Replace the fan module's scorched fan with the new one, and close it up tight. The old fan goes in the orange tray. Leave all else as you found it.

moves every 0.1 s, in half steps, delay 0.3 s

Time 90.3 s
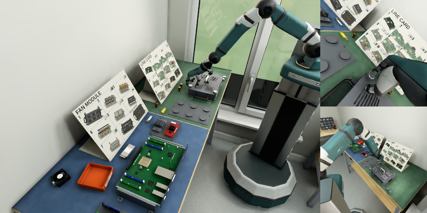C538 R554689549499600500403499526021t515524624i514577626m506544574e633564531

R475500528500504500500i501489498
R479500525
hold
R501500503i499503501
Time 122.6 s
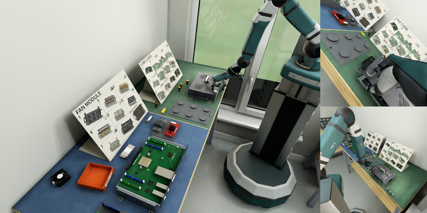C538 R594689534500600500403500523017t512527624i514575626m507543575e642551527

R509500473i502490499
R493500501499500497500i502488499
R474500525499506497500i501489499
R477500524i500492499
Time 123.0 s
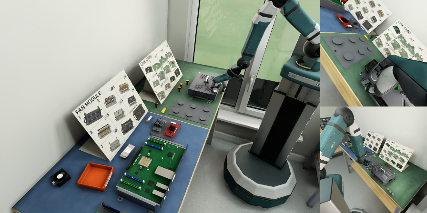C538 R593689529499600500402499518021t515524624i515576626m507543575e642551524

hold
Ri499502500
Rt500504500i499502500
hold
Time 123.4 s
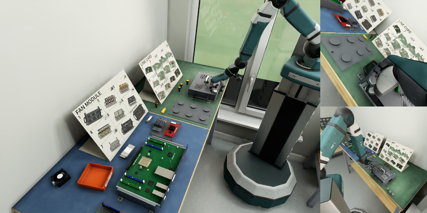C538 R589689532500600500402500520016t515523624i516565625m507543575e641551525

Rt500505500i500502500
Rt500504500
R500500500t500504500
Rt500501500
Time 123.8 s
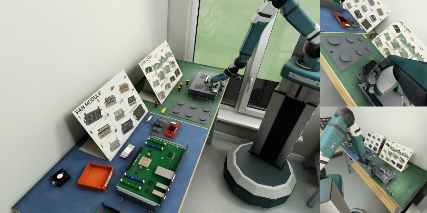C538 R590689532500600500402500520014t515526624i515567625m507543575e641551525

Rt500504499i500496500m500500498
Rt501507498i501492499m500500497
Rt501509497i501491498m500500497
Rt501510498i501492498m500500497
Rt501510498m500500497
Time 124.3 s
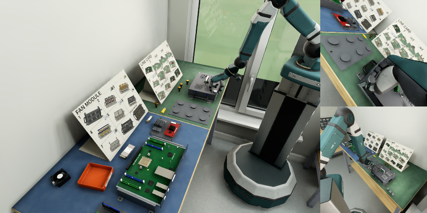C538 R590689532500600500402500520011t515529624i516567625m507543574e641551525

Rm500500497
Rm500500497
Rm500500497
Rm500500497
